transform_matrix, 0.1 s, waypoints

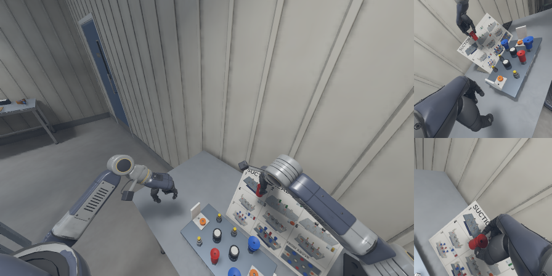R 535 -102 289, -1 0 -100, 100 -10 -1, 15, tips 15 26 125, 15 70 125, 6 43 72, -10 41 64, -21 39 58. L 419 275 241, 0 0 -100, -50 86 0, 29, tips 15 -16 124, 15 -77 125, 6 -44 74, -10 -40 66, -21 -39 60. Base. Camera 122 23 765, 82 21 -54, 25 -97 0
right matrix: 0.098 0.995 -0.008 0.535 0.995 -0.098 -0.001 -0.102 -0.001 -0.008 -1.000 0.289; gripper: 0.015; thumb: 0.015 0.026 0.125; index: 0.015 0.070 0.125; middle: 0.006 0.043 0.072; ring: -0.010 0.041 0.064; little: -0.021 0.039 0.058
left matrix: -0.865 -0.502 -0.001 0.419 -0.502 0.865 -0.004 0.275 0.003 -0.003 -1.000 0.241; gripper: 0.029; thumb: 0.015 -0.016 0.124; index: 0.015 -0.077 0.125; middle: 0.006 -0.044 0.074; ring: -0.010 -0.040 0.066; little: -0.021 -0.039 0.060
base: 0.000 0.000 0.000

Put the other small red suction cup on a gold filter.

right matrix: 0.090 0.996 -0.004 0.535 0.996 -0.090 0.001 -0.102 0.000 -0.004 -1.000 0.289; gripper: 0.013; thumb: 0.015 0.028 0.124; index: 0.016 0.067 0.125; middle: 0.006 0.043 0.073; little: -0.021 0.039 0.059
left matrix: -0.865 -0.502 -0.001 0.419 -0.502 0.865 -0.004 0.274 0.003 -0.003 -1.000 0.242; index: 0.015 -0.078 0.125; middle: 0.006 -0.043 0.074
base: 0.031 -0.009 0.130
